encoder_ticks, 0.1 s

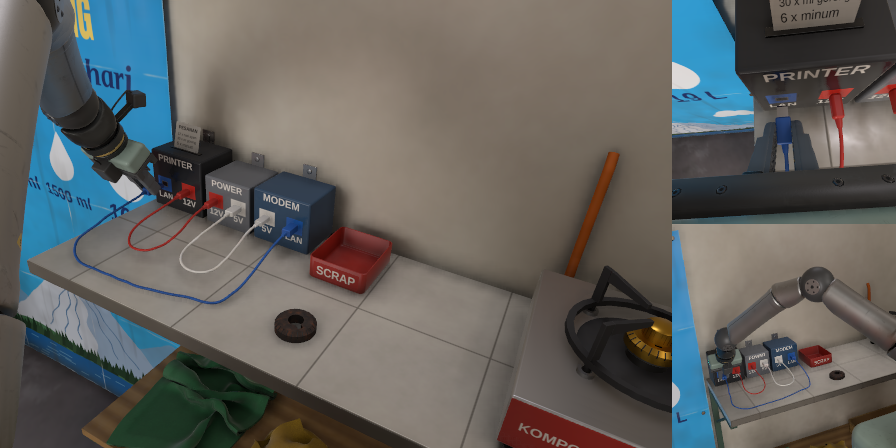R joints -40 49 7 77 -51 38 80, 619 435 60, 58 0 -82, 0 -100 -1, 15. Torso joints 491. Camera 22 -224 464, 80 36 -48, 45 -89 8
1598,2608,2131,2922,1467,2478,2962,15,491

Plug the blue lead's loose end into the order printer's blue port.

1600,2613,2131,2915,1466,2482,2951,0,491
